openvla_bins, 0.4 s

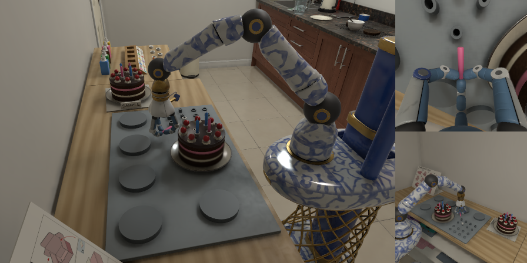R -130 9 1079, -2 84 55, 45 50 -74, 8, tips 0 -12 132, 11 6 132, -10 6 132. Base. Camera 645, 2 -84 -55

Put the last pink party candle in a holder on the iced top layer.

126 123 130 118 133 149 9 128 127 128 128 128 128 128 128 129 128 128 128
